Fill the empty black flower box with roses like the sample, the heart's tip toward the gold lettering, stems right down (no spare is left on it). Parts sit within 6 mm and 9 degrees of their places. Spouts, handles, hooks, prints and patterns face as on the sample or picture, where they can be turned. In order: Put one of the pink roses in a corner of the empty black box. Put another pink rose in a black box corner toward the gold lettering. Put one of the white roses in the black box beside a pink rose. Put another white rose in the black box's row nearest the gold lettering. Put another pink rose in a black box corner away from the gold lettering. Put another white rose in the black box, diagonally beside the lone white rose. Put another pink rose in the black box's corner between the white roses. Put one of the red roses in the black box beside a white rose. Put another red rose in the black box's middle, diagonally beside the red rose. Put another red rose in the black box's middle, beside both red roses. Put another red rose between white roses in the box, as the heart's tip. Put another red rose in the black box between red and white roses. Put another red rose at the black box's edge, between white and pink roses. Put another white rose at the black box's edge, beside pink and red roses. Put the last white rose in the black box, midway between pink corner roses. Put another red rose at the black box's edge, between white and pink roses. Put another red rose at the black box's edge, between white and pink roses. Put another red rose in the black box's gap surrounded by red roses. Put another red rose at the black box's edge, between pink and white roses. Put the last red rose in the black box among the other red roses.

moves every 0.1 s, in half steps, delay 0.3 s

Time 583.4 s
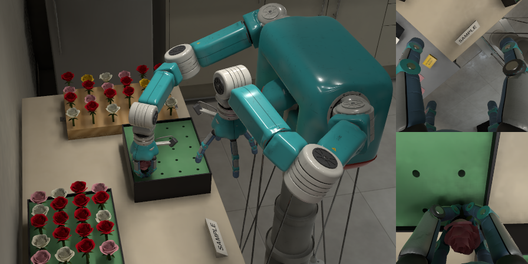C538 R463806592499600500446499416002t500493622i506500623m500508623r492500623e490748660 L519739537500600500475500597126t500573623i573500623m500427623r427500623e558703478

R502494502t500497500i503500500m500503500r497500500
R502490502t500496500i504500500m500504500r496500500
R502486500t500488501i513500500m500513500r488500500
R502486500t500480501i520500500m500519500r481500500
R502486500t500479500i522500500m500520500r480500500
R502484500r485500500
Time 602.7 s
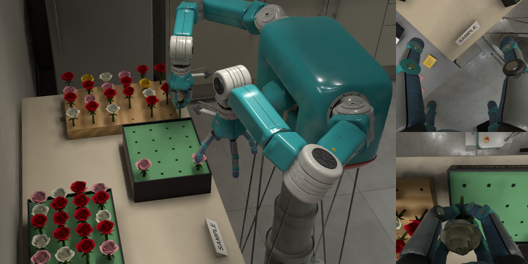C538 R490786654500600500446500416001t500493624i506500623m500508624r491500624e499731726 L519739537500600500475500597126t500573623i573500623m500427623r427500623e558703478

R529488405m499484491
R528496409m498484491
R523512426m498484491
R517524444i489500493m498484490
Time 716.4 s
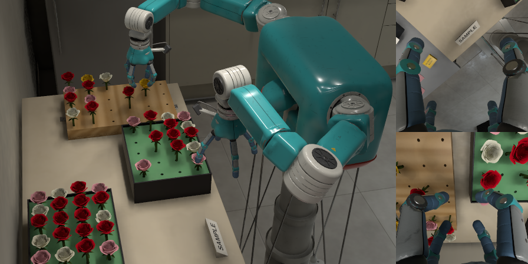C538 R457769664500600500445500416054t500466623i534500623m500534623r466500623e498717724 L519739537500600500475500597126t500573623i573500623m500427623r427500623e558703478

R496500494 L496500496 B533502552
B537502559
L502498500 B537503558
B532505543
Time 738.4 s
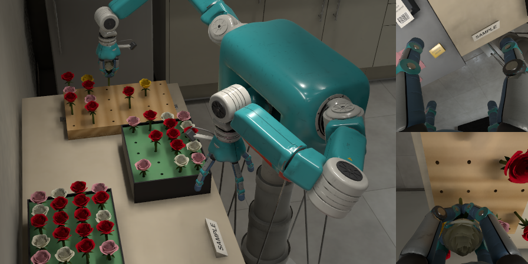C538 R426790707499600500445500416001t500494624i506500624m500508624r491500623e486701729 L517739516501600500453500588126t500573623i573500623m500427623r427500623e569703468

R534474404
R534476404499500498500
R534478404
R535478401
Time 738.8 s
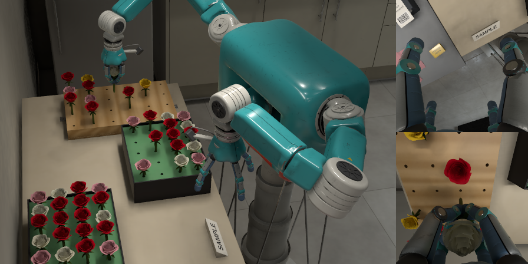C538 R434783686499600500445500416001t500494624i506500624m500508624r490500623e485700728 L517739516500600500453500588126t500573623i573500623m500427623r427500623e569703468

R535480401
R536482403e444530460
R536486403e439528447
R535490401
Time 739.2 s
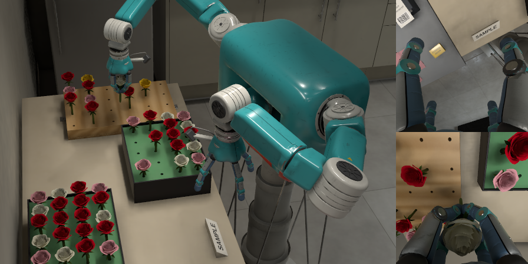C538 R441779664500600500445500416001t500494624i506500624m500508623r490500623e477705724 L517739516500600500453500588126t500573623i573500623m500427623r427500623e569703468

R535496401
R535506401
R534518407
R526532427
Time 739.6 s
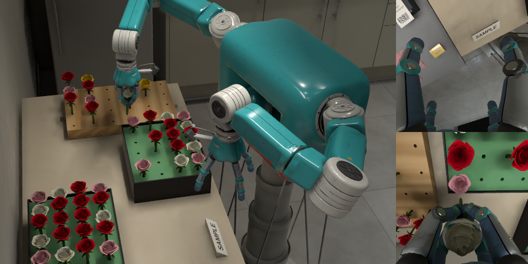C538 R449776642500600500445500416001t500494624i506500624m500508623r491500623e464712712 L517739516500600500453500588126t500573623i573500623m500427623r427500623e569703468

R519544451
R512540475
R505528493
R502514499
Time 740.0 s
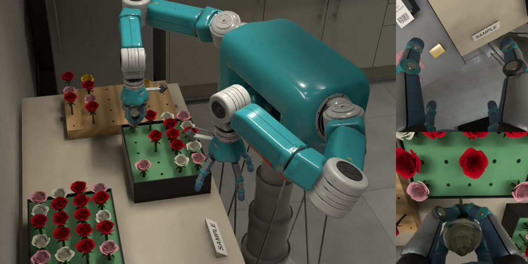C538 R455780622500600500445500416001t500494624i506500624m500508623r491500623e452722695 L517739516500600500453500588126t500573623i573500623m500427623r427500623e569703468

hold
hold
hold
hold
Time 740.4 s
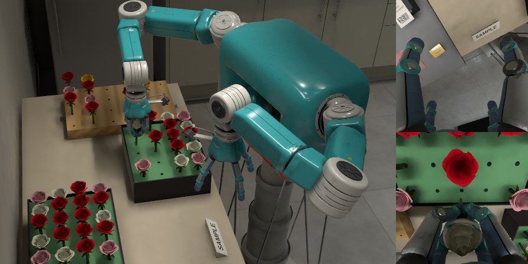C538 R457787619500600500445500416001t500494624i506500624m500508623r491500623e451727691 L517739516500600500453500588126t500573623i573500623m500427623r427500623e569703468

R504508503
R505518502
R507522501
R507524501
R503522501r512501493
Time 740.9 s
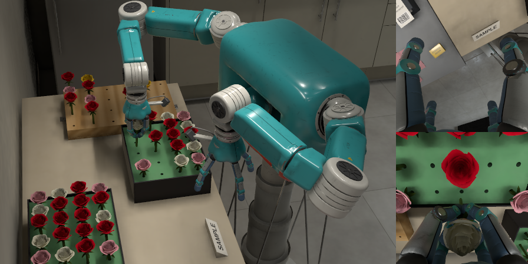C538 R457789619500600500445500416001t500494624i506500624m500508623r491500623e451727691 L517739516500600500453500588126t500573623i573500623m500427623r427500623e569703468

R501518502r512501493
R501518502r512501493
R501518502r512501493
R501524502t500511494i484500490m500486492r513501493
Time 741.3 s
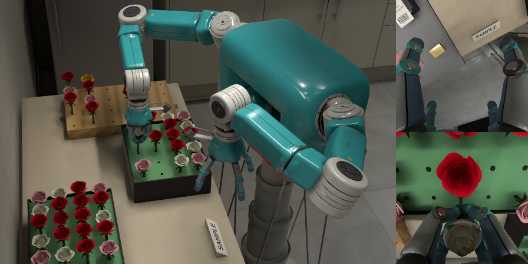C538 R458794619500600500445500416001t500494624i505500624m500508623r490500623e451730691 L517739516500600500453500588126t500573623i573500623m500427623r427500623e569703468

R501530502t500512493i482500489m500484491r514501492
R502534504t500513492i481500488m500482489r516501490
R502534504i480500487r517501490
R502530504r517501490e501510497
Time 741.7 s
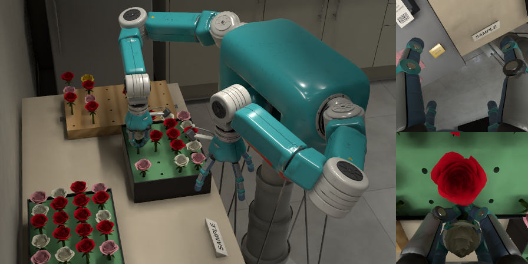C538 R458799619500600500445500416001t500494623i505500624m500508623r491500623e452733690 L517739516500600500453500588126t500573623i573500623m500427623r427500623e569703468

R502524504r517501490
R501514502
hold
Rr517501490
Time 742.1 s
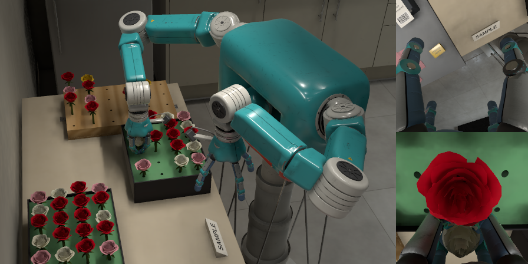C538 R458805619500600500445500416000t500495623i505500624m500508623r491500622e452736690 L517739516500600500453500588126t500573623i573500623m500427623r427500623e569703468

Rr516501490
Rt500510494i485500491m500486492r513501493
R499506503t500504498i495500497m500495498r504500498
R499502503t500499500i501500500m500501500r499500500
R499498503t500498500i502500500m500502500r498500500
R501494502t500497500i503500500m500503500r497500500
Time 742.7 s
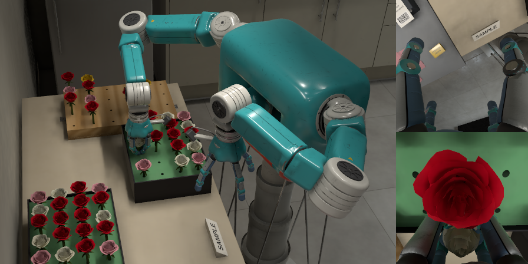C538 R458806619500600500446499416001t500494623i505500624m500508623r491500623e452736690 L517739516500600500453500588126t500573623i573500623m500427623r427500623e569703468

R501492502t500496500i504500500m500504500r496500500
R501488502t500488499i514500499m500512499r488500500
R501486502t500481499i521500499m500519499r480500500
R502486499t500478500i523500500m500521500r478500501
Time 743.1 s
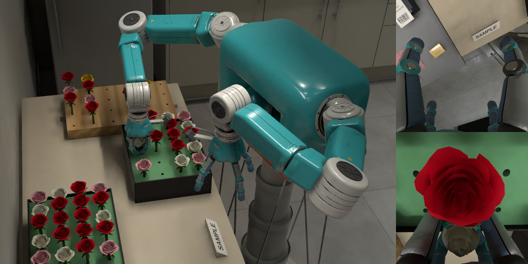C538 R458805619500600500445500416006t500492624i508500624m500511624r488500623e452736690 L516739516501600500453500588126t500573623i573500623m500427623r427500623e569703468

R502484499m500515500r486500500
R501484502r494500500
R501482502
R501482502
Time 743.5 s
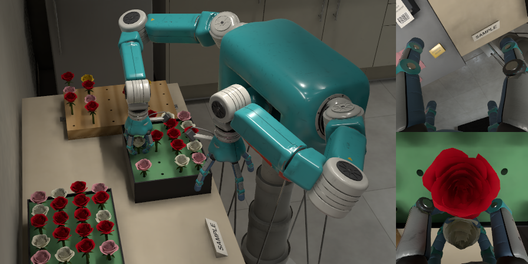C538 R458803620500600500445500416038t500474623i524500623m500526623r473500623e452735690 L517739516500600500453500588126t500573623i573500623m500427623r427500623e569703468

R500482500
R502480499
R503474501
R501466502
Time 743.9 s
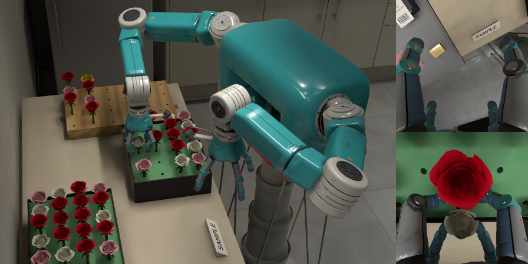C538 R458800620500600500445500416054t500466624i533500623m500534623r466500623e452733691 L517739516500600500453500588126t500573623i573500623m500427623r427500623e569703468

R503452501
R500438504
R497434524
R494436549
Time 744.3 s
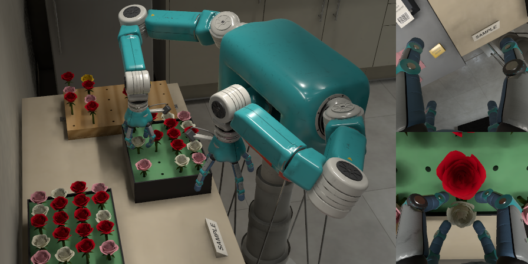C538 R458795620500600500445500416054t500466624i534500624m500534623r466500623e451730691 L517739516500600500453500588126t500573623i573500623m500427623r427500623e569703468

R489454576
R485474594
R485488602
R484494604
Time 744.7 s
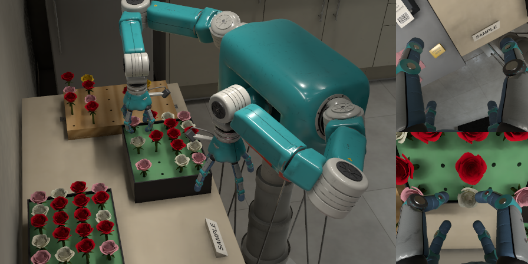C538 R457781625500600500445500416054t500466624i534500624m500534623r466500623e453721697 L516739516501600500453500588126t500573623i573500623m500427623r427500623e569703468

R483500603
R483504603
R483508603
R483510603
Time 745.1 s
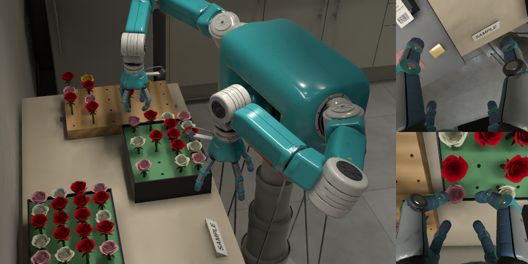C538 R453778647500600500445500416054t500466624i534500624m500534623r466500623e467711717 L517739516501600500453500588126t500573623i573500623m500427623r427500623e569703468

R483516603
R484520600
R484530593
R487542580
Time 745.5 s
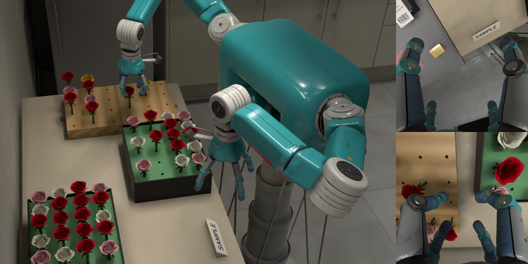C538 R449780669500600500445500416054t500466624i534500624m500534623r466500623e484700727 L517739516501600500453500588126t500573623i573500623m500427623r427500623e569703468

R492556552
R496560522
R499548507
R501532502
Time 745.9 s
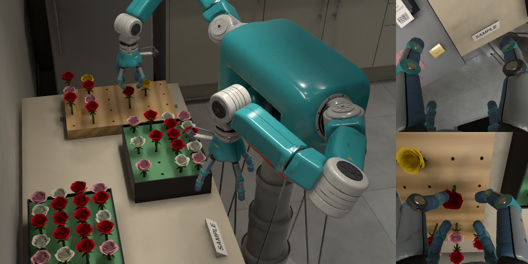C538 R446787690500600500445500416054t500466624i534500624m500534623r466500623e492694730 L517739516500600500453500588126t500573623i573500623m500427623r427500623e569703468

R502514499
hold
hold
hold
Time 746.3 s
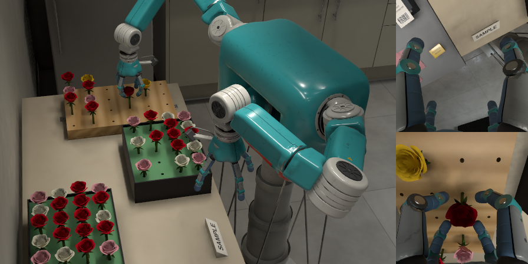C538 R445798693500600500445500416054t500466624i534500624m500534623r466500623e488699729 L516739516500600500453500588126t500573623i573500623m500427623r427500623e569703468

hold
R500506500t500506500i494500500m500495500r505500500
R499516498
R500518500t500506500r505500500
R500516500t500506500i494500500m500495500r505500500
R502514499t500506500i494500500m500495500r505500500
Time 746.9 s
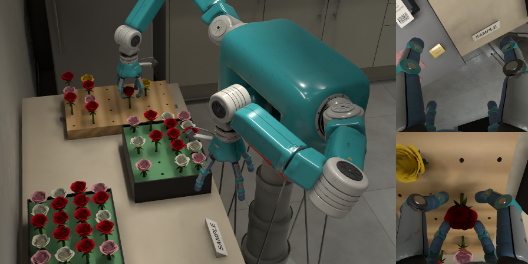C538 R445799693500600500445500416053t500467624i533500624m500533623r467500623e488700729 L517739516500600500453500588126t500573623i573500623m500427623r427500623e569703468

R502512499t500506500i494500500r505500500
R500508500t500506500i494500500m500495500r505500500
R501506502t500506500i494500500m500495500r505500500
R501506502t500506500i494500500m500495500r505500500
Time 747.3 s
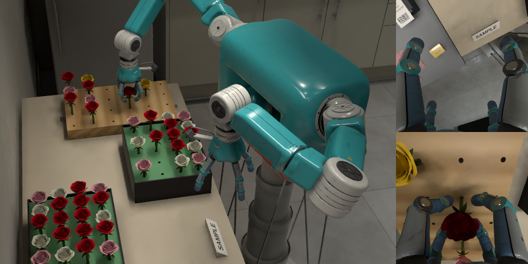C538 R445804692500600500445500416039t500475624i526500624m500527623r473500623e486702729 L517739516500600500453500588126t500573623i573500623m500427623r427500623e569703468

R501506502t500506499i494500499m500495500r505500500
R500504500t500506499i494500499m500495500r505500500
R502502499t500506500i494500500m500495500r505500500
R503502501i495500500m500495500r505500500
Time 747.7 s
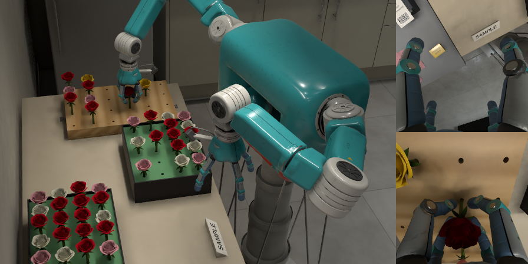C538 R445806692500600500445500416026t500482624i519500624m500522623r479500623e485704729 L517739516500600500453500588126t500573623i573500623m500427623r427500623e569703468

Rt500505500i495500500m500495500r506500500
R500500500t500505500i494500500m500495500r506500500
R500500500t500505500i494500500m500495500r506500500
Rt500505500i494500500m500495500r506500500
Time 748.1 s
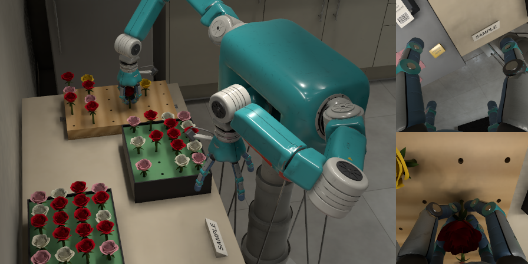C538 R445807692500600500445500416014t500489623i513500623m500517623r484500623e484704729 L517739516500600500453500588126t500573623i573500623m500427623r427500623e569703468

Ri494500499m500495499r506500499
Rt500502499i496500498m500498499r503500499
R500496500t500506496i491500495m500491495r509500495
R502482499t500510494i486500491m500486492r514500491
